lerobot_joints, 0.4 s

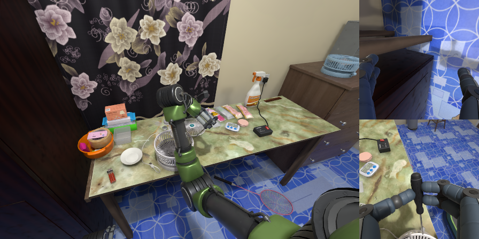R joints -11 43 107 -57 -112 143, 563 -308 951, -30 -71 -64, -95 27 14, 8, tips 0 -14 130, 12 11 130, -12 11 130. L joints -1 -15 105 0 -100 -1, 412 217 439, 50 -1 -86, -86 2 -50, 126, tips 0 75 145, 12 -74 147, -12 -74 147. Torso joints 335. Camera 116 -25 1354, 76 -23 -61, -29 -96 0
{"right_j1.pos": -10.7, "right_j2.pos": 42.9, "right_j3.pos": 106.7, "right_j4.pos": -57.2, "right_j5.pos": -112.1, "right_j6.pos": 143.2, "right_grip.pos": 7, "right_thumb_x.pos": 0.0, "right_thumb_y.pos": -14.2, "right_thumb_z.pos": 130.2, "right_index_x.pos": 11.5, "right_index_y.pos": 11.4, "right_index_z.pos": 129.6, "right_middle_x.pos": -11.5, "right_middle_y.pos": 11.0, "right_middle_z.pos": 130.2, "left_j1.pos": -0.8, "left_j2.pos": -15.3, "left_j3.pos": 105.5, "left_j4.pos": -0.3, "left_j5.pos": -100.0, "left_j6.pos": -0.7, "left_grip.pos": 100, "left_thumb_x.pos": 0.0, "left_thumb_y.pos": 75.2, "left_thumb_z.pos": 145.4, "left_index_x.pos": 11.5, "left_index_y.pos": -74.1, "left_index_z.pos": 146.5, "left_middle_x.pos": -11.5, "left_middle_y.pos": -74.1, "left_middle_z.pos": 146.5, "t1.pos": 334.5}

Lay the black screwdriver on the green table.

{"right_j1.pos": 8.6, "right_j2.pos": 37.3, "right_j3.pos": 118.3, "right_j4.pos": -16.7, "right_j5.pos": -112.7, "right_j6.pos": 158.3, "right_grip.pos": 0, "right_thumb_x.pos": 0.0, "right_thumb_y.pos": -5.6, "right_thumb_z.pos": 126.5, "right_index_x.pos": 11.5, "right_index_y.pos": 1.3, "right_index_z.pos": 122.6, "right_middle_x.pos": -11.5, "right_middle_y.pos": 3.8, "right_middle_z.pos": 125.3, "left_j1.pos": -0.8, "left_j2.pos": -15.2, "left_j3.pos": 105.4, "left_j4.pos": -0.3, "left_j5.pos": -100.0, "left_j6.pos": -0.6, "left_grip.pos": 100, "left_thumb_x.pos": 0.0, "left_thumb_y.pos": 75.2, "left_thumb_z.pos": 145.4, "left_index_x.pos": 11.5, "left_index_y.pos": -74.1, "left_index_z.pos": 146.5, "left_middle_x.pos": -11.5, "left_middle_y.pos": -74.1, "left_middle_z.pos": 146.5, "t1.pos": 334.5}
